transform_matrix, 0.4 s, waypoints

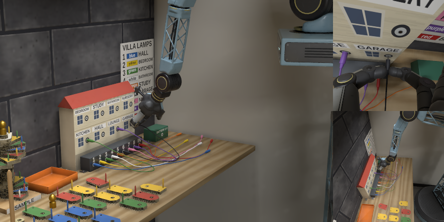R 751 -402 112, 56 -34 -76, -38 -92 13, 3, tips 0 -16 158, 30 126 156, 0 10 161, -30 125 156. Base. Camera 234 1792 709, 17 -96 -23, -98 -17 0
matrix: 0.741 -0.376 0.556 0.751 -0.213 -0.917 -0.336 -0.402 0.636 0.131 -0.760 0.112; gripper: 0.003; thumb: 0.000 -0.016 0.158; index: 0.030 0.126 0.156; middle: 0.000 0.010 0.161; ring: -0.030 0.125 0.156
base: 0.000 0.000 0.000

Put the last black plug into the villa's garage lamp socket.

matrix: 0.740 -0.377 0.556 0.759 -0.213 -0.917 -0.338 -0.406 0.638 0.132 -0.759 0.114; gripper: 0.000; thumb: 0.000 0.001 0.147; middle: 0.000 -0.017 0.140; ring: -0.030 0.126 0.156
